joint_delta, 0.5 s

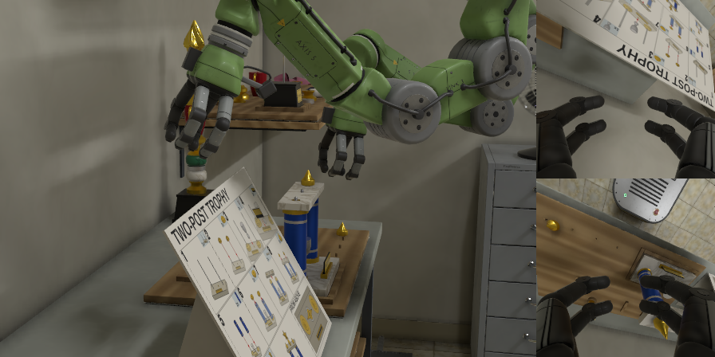R joints -30 -37 54 103 125 141 40, 355 -44 951, 18 9 -98, -41 91 1, 36, tips 19 -26 131, 18 26 131, -18 26 130, -18 -26 131. L joints 34 1 56 78 125 144 30, 507 470 1084, 35 19 -92, -49 87 -1, 54, tips 18 35 134, 18 -35 134, -18 -34 134, -18 35 134. Torso joints 771. Base. Camera 157 1587 1270, 20 -96 -19, -98 -20 0

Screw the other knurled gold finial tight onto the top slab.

R705501442446593411297499t499499500i500500500m500500500r500500500 L500499500501500500500501t500500500i500500500m500500500r500500500 B500500500
